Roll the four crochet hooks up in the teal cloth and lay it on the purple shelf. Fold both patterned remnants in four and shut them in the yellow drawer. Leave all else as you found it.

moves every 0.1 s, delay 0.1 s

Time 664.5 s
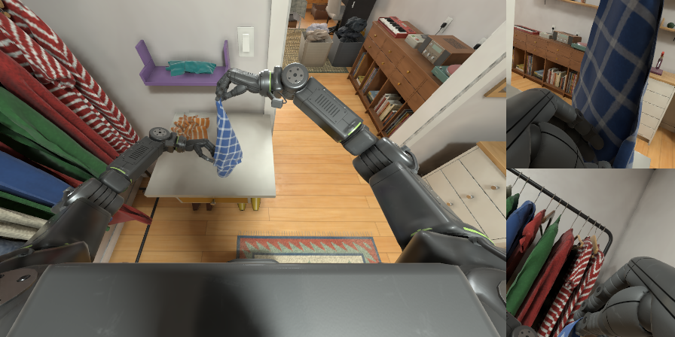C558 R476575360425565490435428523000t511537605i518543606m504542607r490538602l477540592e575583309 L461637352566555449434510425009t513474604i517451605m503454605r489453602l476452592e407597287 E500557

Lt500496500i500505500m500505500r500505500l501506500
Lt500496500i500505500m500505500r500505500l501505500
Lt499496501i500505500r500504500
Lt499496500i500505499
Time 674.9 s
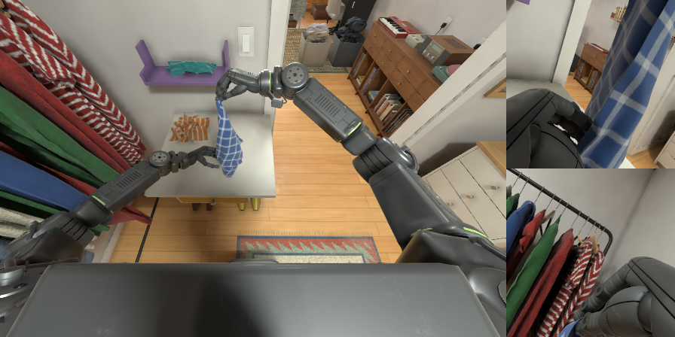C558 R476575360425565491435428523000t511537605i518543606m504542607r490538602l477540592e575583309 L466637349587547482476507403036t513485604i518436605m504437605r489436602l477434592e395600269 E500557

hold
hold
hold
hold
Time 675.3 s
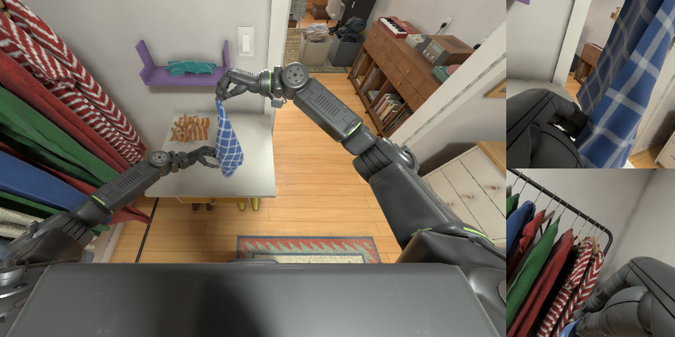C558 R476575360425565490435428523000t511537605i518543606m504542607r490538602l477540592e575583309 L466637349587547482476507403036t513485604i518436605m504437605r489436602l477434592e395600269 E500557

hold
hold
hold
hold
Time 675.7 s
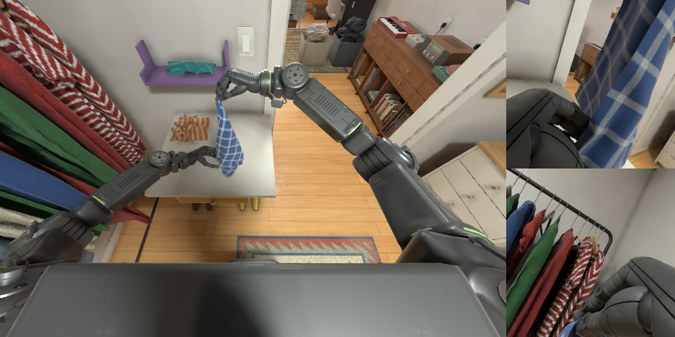C558 R476575360425565490435428523000t511537605i518543606m504542607r490538602l477540592e575583309 L466637349587547482476507403036t513485604i518436605m504437605r489436602l477434592e395600269 E500557

hold
hold
hold
hold
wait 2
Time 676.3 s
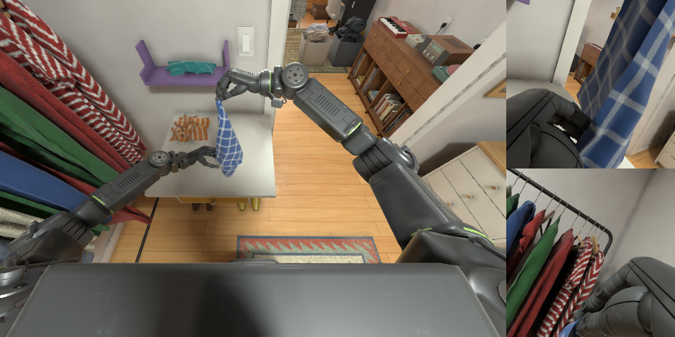C558 R476575360425565490435428523000t511537605i518543606m504542607r490538602l477540592e575583309 L466637349587547482476507403036t513485604i518436605m504437605r489436602l477434592e395600269 E500557

hold
hold
hold
hold
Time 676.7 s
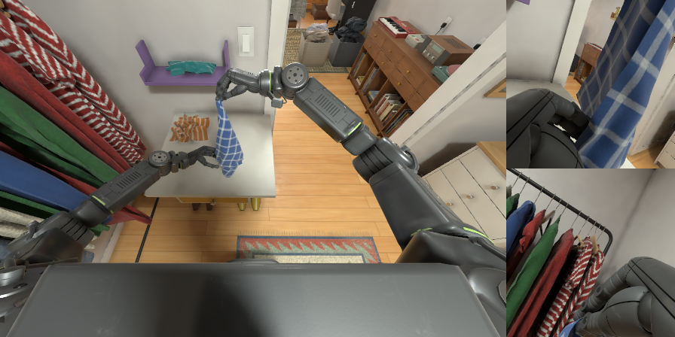C558 R476575360425565490435428523000t511537605i518543606m504542607r490538602l477540592e575583309 L466637349587547482476507403036t513485604i518436605m504437605r489436602l477434592e395600269 E500557

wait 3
Lt500495500i500505500m500505500r500505500l500506500
L500501498
L500501497i500505500m500505500r500505500l500505500
L500501496t500496500i500505500m500506500r500505500l500505500
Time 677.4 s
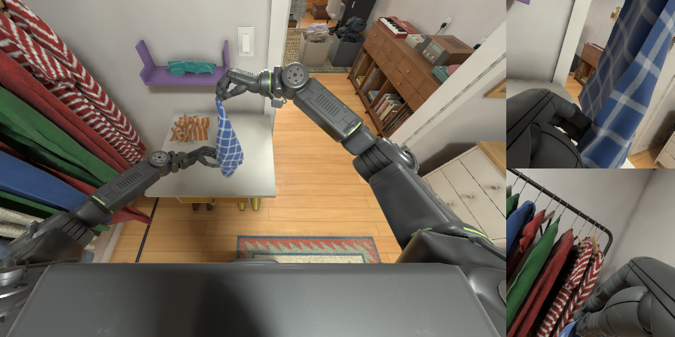C558 R476575360425565490435428523000t511537605i518543606m504542607r490538602l477540592e575583309 L466638349586547482476507403027t513481604i518441605m504441605r489441602l477440592e395600268 E500557

Li500505500m500505500r500505500l500505500
L500501496t500496500i500505500m500506500r500505500l500505500
L500501496t500496500i500505500m500506500r500505500l500505500
L500501496t500496500i500505500m500506500r500505500l500505500
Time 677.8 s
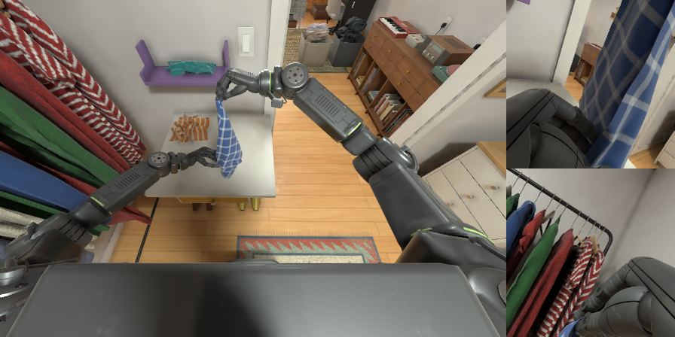C558 R476575360425565490435428523000t511537605i518543606m504542607r490538602l477540592e575583309 L465638348586547482476507403018t513478604i518446605m504447606r489446602l476445592e394600268 E500557

L500500496t500496500i500506500m500506500r500505500l500505500
Lt500496500i500506500m500506500r500506500l501505500
L500500497t500496500i500506500m500506500r500506500l501505500
Lt500496500i500506499m500506499r500506500l500505500
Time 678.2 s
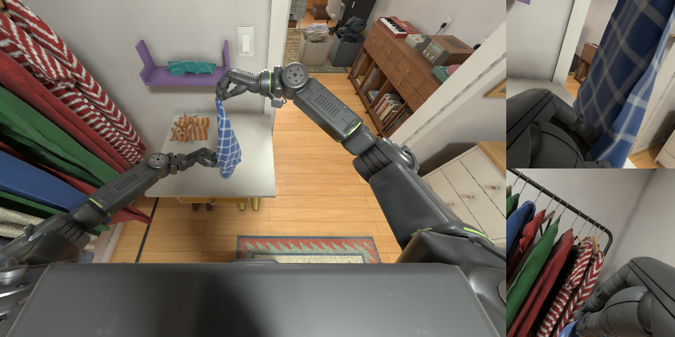C558 R476575360425565490435428523000t511537605i518543606m504542607r490538602l477540592e575583309 L465638347586547482476507403006t513473604i518453606m504455606r489453602l477451592e394600267 E500557

L501501498t500495500i500506499m500506499r500506500l500505500
L501501498t500495500i500505499r500506500l500505500
Lt500495500i500504499m500503500l500505500
Lt500494500
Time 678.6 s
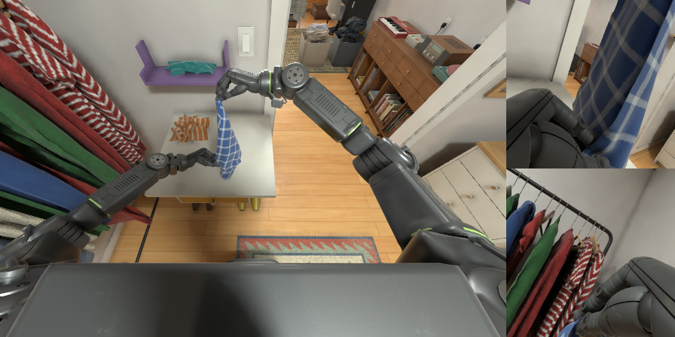C558 R476575360425565490435428523000t511537605i518543606m504542607r490538602l477540592e575583309 L465638347587547482476507403000t513470605i518458605m503460605r489460603l477458592e394600267 E500557

Lt500492500
Lt500493499i499501500
Lt500490496i499505498m500504498
Lt501484494i499510496m500505497
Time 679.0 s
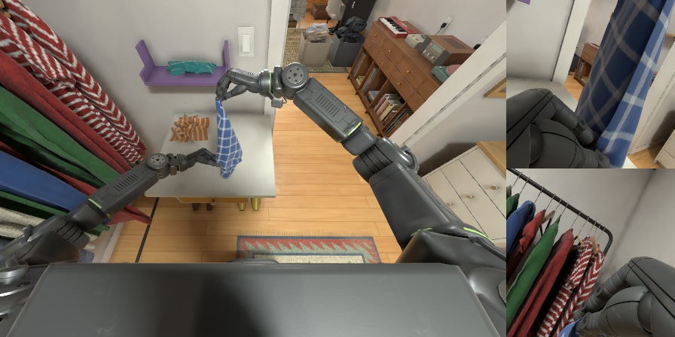C558 R476575360425565490435428523000t511537605i518543606m504542607r490538602l477540592e575583309 L465638347587547482476507403000t513468606i518458606m503460606r489461603l476460592e394600267 E500557

Lt501481493i499510496m501505497
hold
hold
Lt501482494
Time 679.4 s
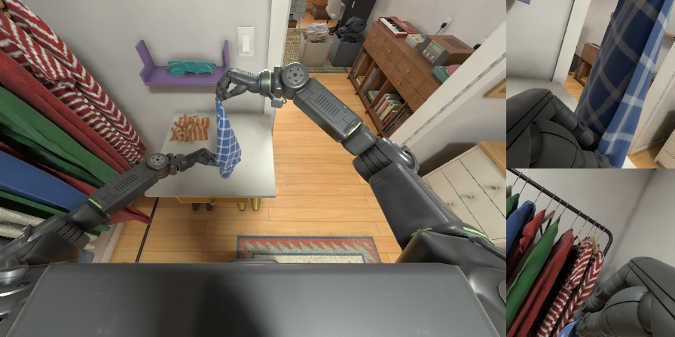C558 R476575360425565490435428523000t511537605i518543606m504542607r490538602l477540592e575583309 L465638347586547482476507403000t513467606i518459605m504461605r489461603l476460592e394600267 E500557

hold
hold
hold
hold
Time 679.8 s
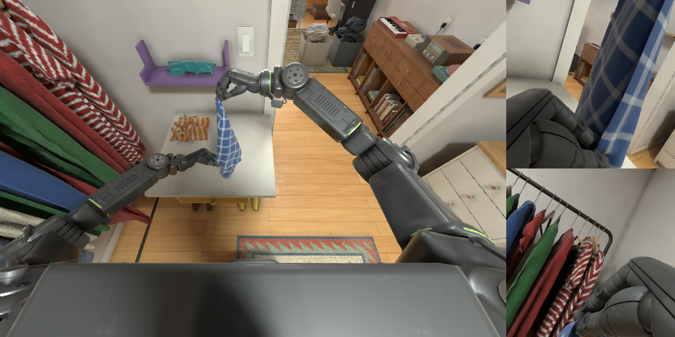C558 R476575360425565490435428523000t511537605i518543606m504542607r490538602l477540592e575583309 L465638347586547482476507403000t513467606i518459605m504461606r489461603l476460592e394600267 E500557

hold
hold
hold
hold
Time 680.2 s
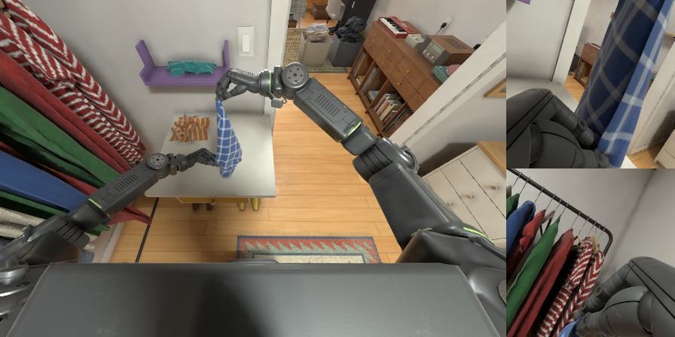C558 R476575360425565490435428523000t511537605i518543606m504542607r490538602l477540592e575583309 L465638347586547482476507403000t513467606i518459605m504461606r489461603l476460592e394600267 E500557

hold
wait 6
R502501498 L501500499
R505502497500502500500 L499497498503500501500
R510503496501504500500 L498494498506500503500
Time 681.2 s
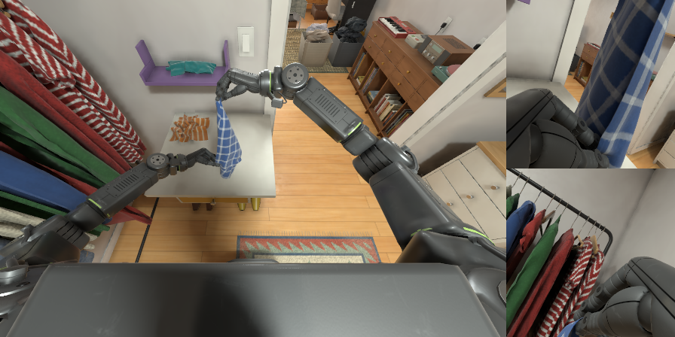C558 R477576360425565491435428524000t511537605i518543606m504542607r490538602l477540592e575584308 L465637347586547483476508403000t513467606i518459605m504461606r489461603l476460592e393600266 E500557

R516505493502507499500 L495489496510501506500
R521507490503509499500 L494485495513502508500
R524508489504510499500 L493482495516502509500
R525508489504511500500 L492482495517502509500
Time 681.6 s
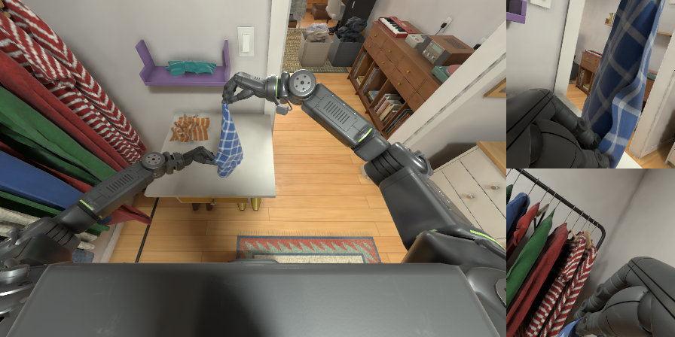C558 R482577358425566499436428527000t511537605i518543606m504542607r490538602l477540592e581584306 L463634346583555487474517405000t513467606i518459605m504461606r489461603l476460592e391598265 E500557

R525509489504511500500e533494484 L492482495517502509500
R524509489504511500500e532491484 L492482494516502509500
R524508489504511499500e531488484 L492482494516502509500
R524508490503511499500e530486484 L492482494516502509500
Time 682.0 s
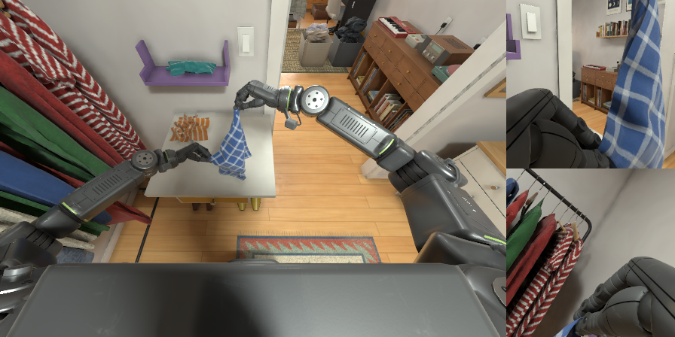C558 R490580355426566512440427532000t512537605i518544606m504541606r490538602l477540592e593584300 L459628345575566498469532410000t513467606i518459605m504461606r489461603l476460592e387594261 E500557

R524509489503511499500 L492482494516502509500
R524510489504511499500e527482484 L492483495516502509500
R521512488504510500500e521494482 L492482495517501508500
R518515487504510500500e512516478 L493482495517501507500
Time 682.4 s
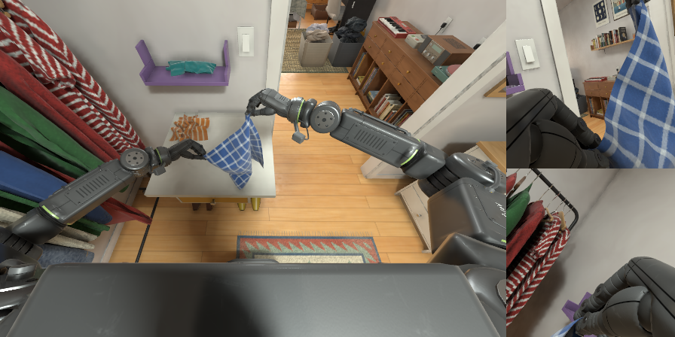C558 R498583353430566525444426537000t512537605i518544606m504541606r490538602l477540592e604578294 L456622344568573510463545419000t513467606i518459605m504461605r489461603l476460592e383589258 E500557

R516517487504510500500 L493481495517499506500
R516518488504511499500 L494480496517498505500
R517519490504512499500 L494479497518497504500
R517519490504512499500 L495479497518496504500
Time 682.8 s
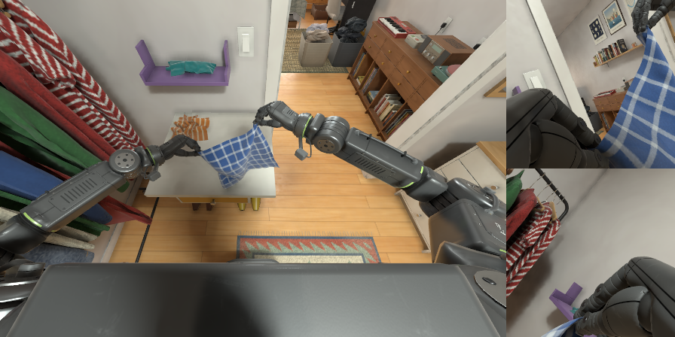C558 R504589349433565537448424540000t512537605i518544606m504541606r490538602l477540592e607587285 L453614343562574526460558429000t513467606i518459605m504461605r489461603l476460592e380587253 E500557

R516519490504512499500 L495479497518496503500e499502485
R516519489504512499500 L495479497518496503500e501506485
R516520489504512500500 L495480497518497503500e505512484
R516519489504511500500 L495481497518497504500e507515484
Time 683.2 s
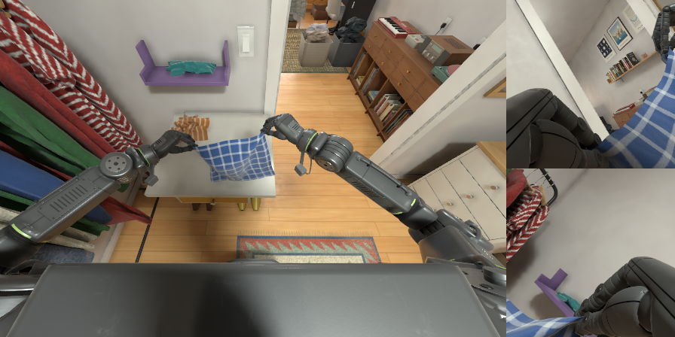C558 R509595346440564548453423544000t512538605i518544606m504541606r490538602l477540592e605601273 L451607343557569544460570441000t512467606i518459605m504461605r489461603l476460592e380588247 E500557

R514516491504509499500 L496484497516497503500e507514486
R511513492503507499500 L497488498512497502500e506511490
R507508496502505500500 L498493499507498501500
hold
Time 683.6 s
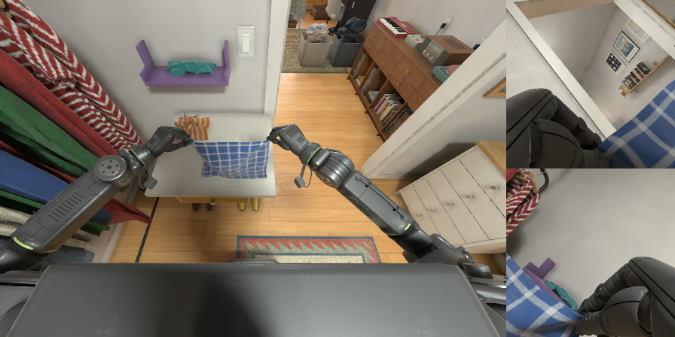C558 R514600344446562557458421545000t512538605i518544606m504541606r490538602l477540592e602609262 L449601343553562558459578453000t512467606i518459605m504461605r489461603l476460592e383593242 E500557

hold
R501501499
hold
L501500498
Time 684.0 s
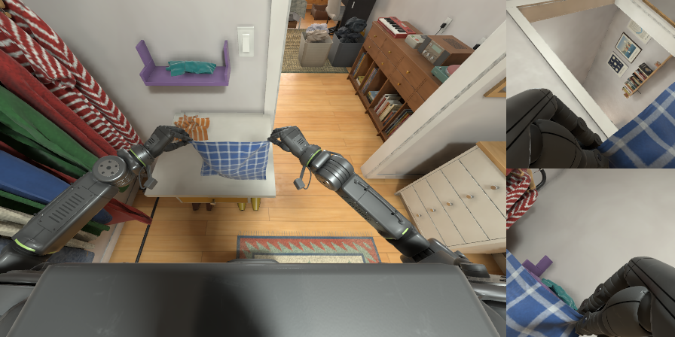C558 R514600344447561558459421545000t512538605i518544606m504541606r490538602l477540592e601611259 L449601343552562559459579454000t512467606i518459605m504461605r489461603l476460592e383594241 E500557

hold
hold
hold
hold
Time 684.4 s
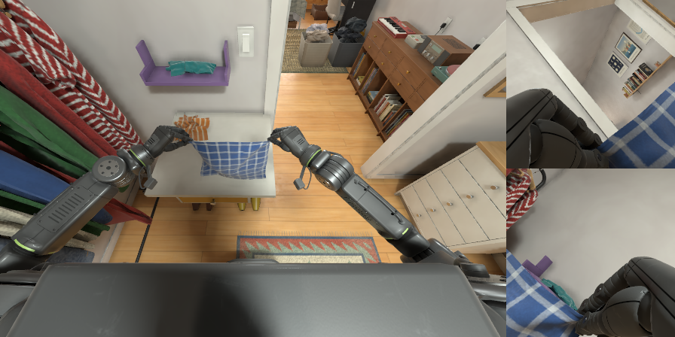C558 R514600344447561558459421545000t512538605i518544606m504541606r490538602l477540592e601611259 L449600343552562559459579454000t512467606i518459605m504461605r489461603l476460592e383594241 E500557

hold
hold
hold
hold
hold
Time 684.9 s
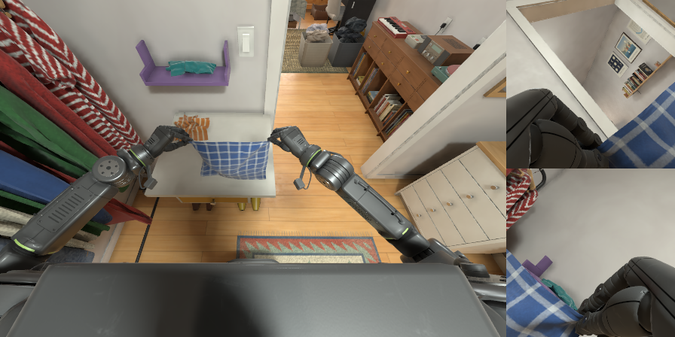C558 R514600344447561558459421545000t512538605i518544606m504541606r490538602l477540592e601611259 L449600343552562559459579454000t512467606i518459605m504461605r489461603l476460592e383594241 E500557

hold
R501501498
R501503494500500499500 L500502495
R501505490499500499500 L500505490500500501500
R501507484499500499500 L500508483499500502500
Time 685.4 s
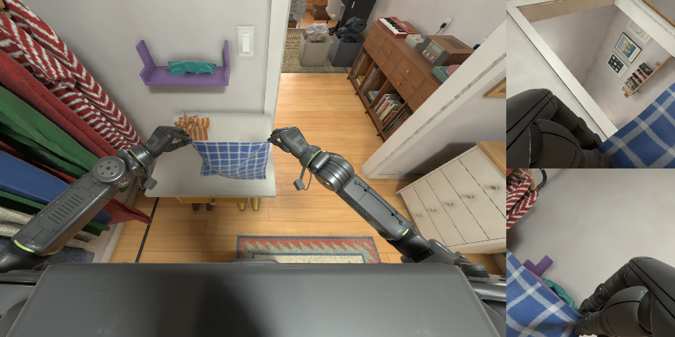C558 R514601342447562558458422546000t512538605i518544606m504541606r490538602l477540592e601611258 L449601342552562559459579453000t512467606i518459605m504461605r489461603l476460592e383594240 E500557

R502510480498500499500 L501510480
R502513483498501498500 L501512483498500502500
R501515491497501497500 L501515491497500502500
R501517505496502497500 L501517505496499503500
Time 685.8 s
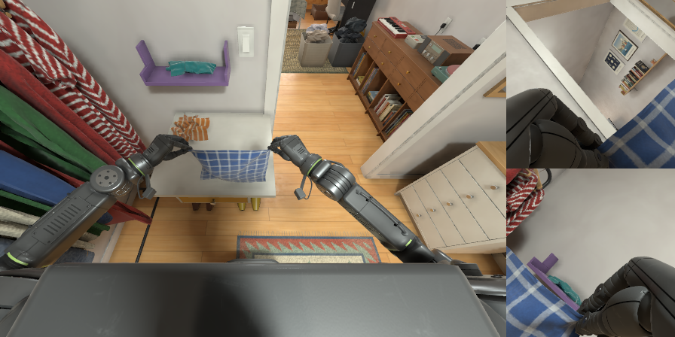C558 R515605338449565557457424548000t512538605i518544606m504541606r490538602l477540592e601612253 L449605337551564557458577452000t512467606i518459605m504461605r489461603l476460592e383594236 E500557

R501519517496502496500 L501519518496498504500
R501520525496502497500 L500519525496498504500
R501519527497502497500 L500519527496498503500
R501518527497501498500 L500518526497499503500
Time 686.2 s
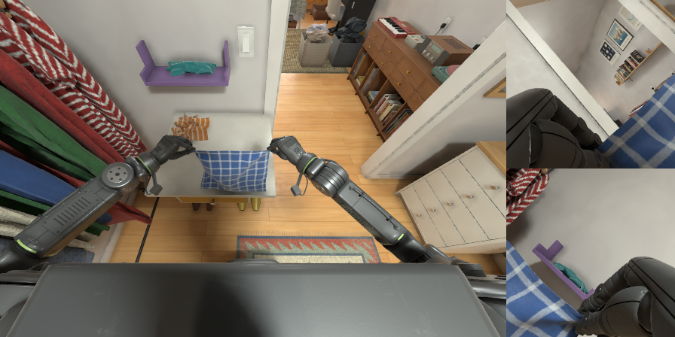C558 R515611343452569555455427552000t512538605i518544606m504541606r490538602l477540592e600612256 L449611343547569555456573448000t512467606i518459605m504461605r489461603l476460592e382592241 E500557

R501517527498501498500 L501517526498499502500
R502517527498500498500 L500517527498499502500e507505526
R502518527 L500518527e509507526
R502519527499501498500 L500520527499500502500e512510524
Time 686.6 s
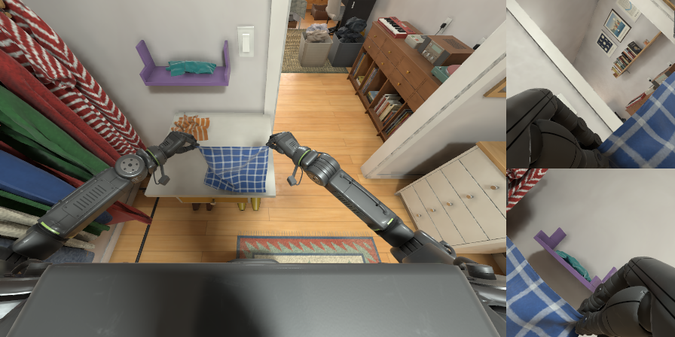C558 R515617353454571553454430554000t512538605i518544606m504541606r490538602l477540592e598612264 L449617353545571554455570445000t512467606i518459605m504461605r489461603l476460592e384595251 E500557

R501521526498501499500 L501521525499499502500e515513521
R501522524498501499500 L501521524499499502500e517514520
R501522524499501499500 L501522524498499502500
R502522524499501499500 L501522524
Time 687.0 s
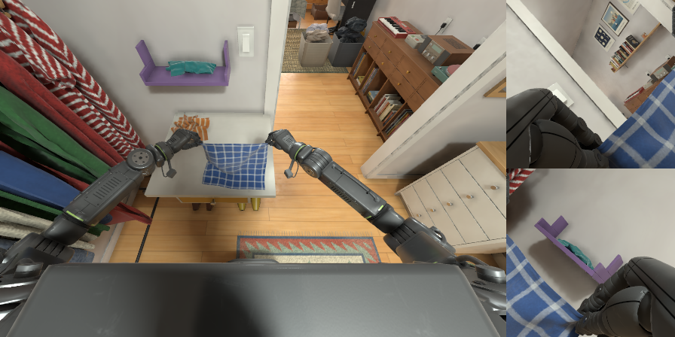C558 R514624362456573552453432556000t512538605i518544606m504541606r490538602l477540592e596610271 L448624362543573553454568444000t512467606i518459605m504461605r489461603l476460592e390600258 E500557

R502522524499501499500 L501522525499499501500
R501522524499501499500 L501522524
R501523523 L501523523500498501500
R501523523500501499500 L500524523
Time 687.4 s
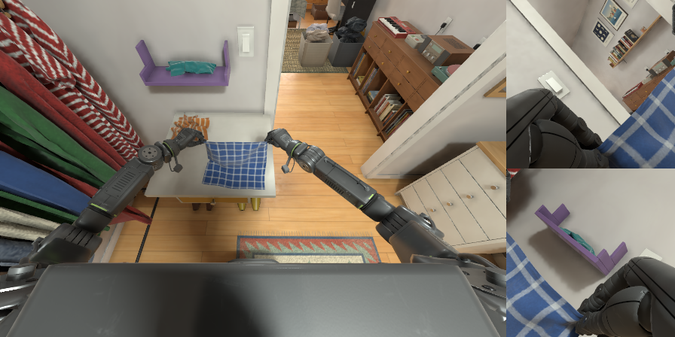C558 R514633372457574551453433557000t512538605i518544606m504541606r490538602l477540592e591608279 L448633372542574552454567442000t512467606i518459605m504461605r489461603l476460592e400607266 E500557

R501524523500501500500 L500524523
R501523523500502500500 L500524523
R501523523 L501523522500499501500
R501519519 L501520519
